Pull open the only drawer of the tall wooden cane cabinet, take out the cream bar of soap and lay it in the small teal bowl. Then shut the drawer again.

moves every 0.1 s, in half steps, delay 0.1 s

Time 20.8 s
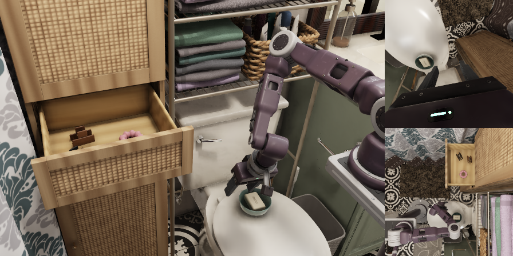C537 R538699442478592534407491465062e561595464

R435432425504500506500
R431436425504500506500
R428438426503498508500e424472437
R422442426503498508500e430472433
R419444429504500506500e437472432
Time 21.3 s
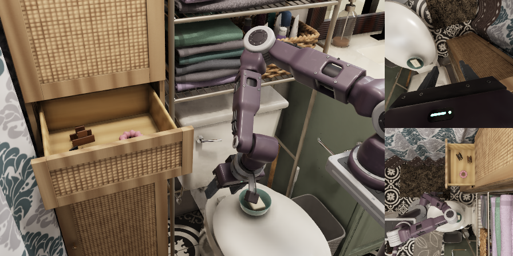C537 R521682423473589537408487464062e542588451

R414448429504500506500e442470429
R411452432502498505500e450472432
R406456434502498505500e458476433
R404460438502498505500e463482438
R402464448502498505500e469486442
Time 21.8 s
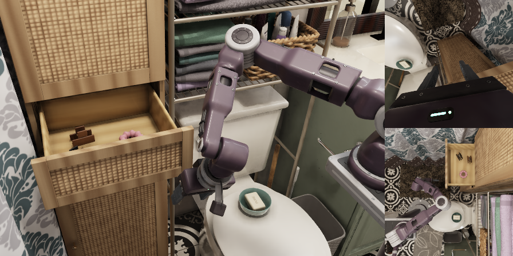C537 R497668405470587540408485463062e526580430

R401468467e478490457
R410476503500500504500
R426484539
R448492559500498504500
R465498561
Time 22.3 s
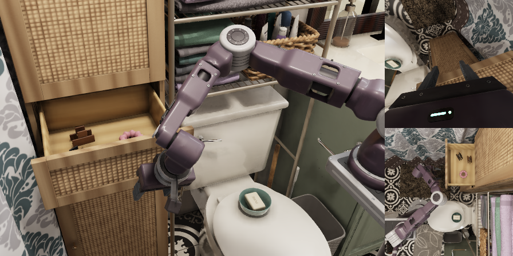C537 R478663405469586541408484463062e524578426

R473500562e521504539
R475500563e522508537
R469500578e523508539
R464500591e526506538
R461500598e524510536
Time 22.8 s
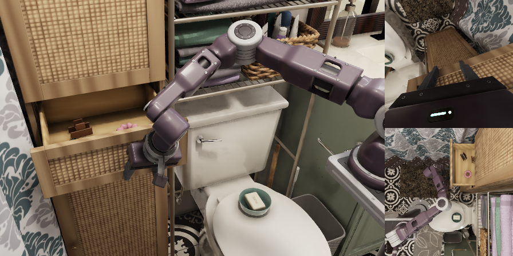C537 R470663422467586540409483463063e529579435

R459500602e522514532
R459500602e517518526
R460498600e513520520
R464498591
R468498580
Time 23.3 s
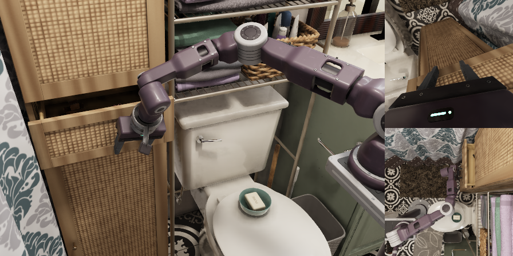C537 R459663449468586540409483463062e535584443

R473500562
R480500546
R485500533
R490500526
R494500515
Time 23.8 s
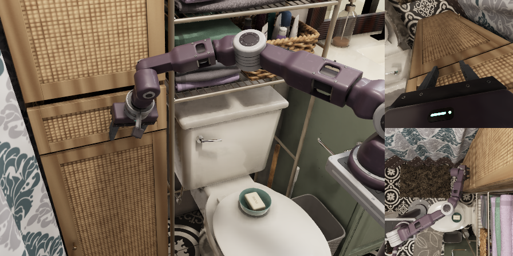C537 R455663460467586540409483463063e534587443

R497500507
hold
hold
hold
R506494496502498501506
R516488481502498501521
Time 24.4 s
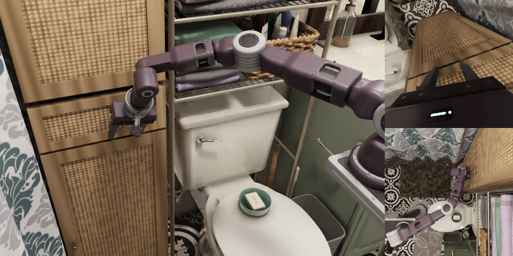C537 R455663460468586540409483463062e534588443

R532480459
R543474446500500500521
R549472442e519458512
R548472439500500500508e514462508
R542476448
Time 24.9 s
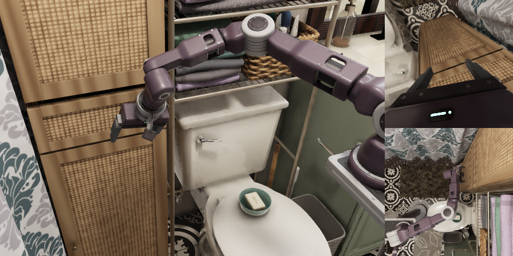C537 R464657449466585540409482462106e538579446

R536480458499500497504
R525486471
R517492479
R510496487
hold
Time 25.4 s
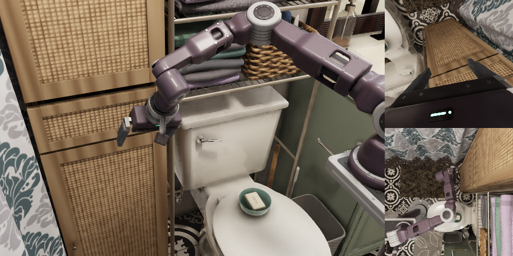C537 R471653441467585540409482462110e540573446

hold
hold
hold
hold
hold
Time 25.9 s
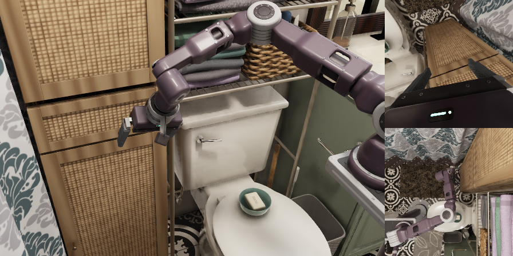C537 R471653441467585540409483462110e540572446

hold
hold
hold
hold
hold
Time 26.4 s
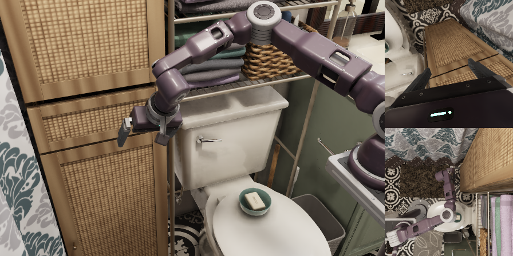C537 R471653441467585540409483462110e540572446

done
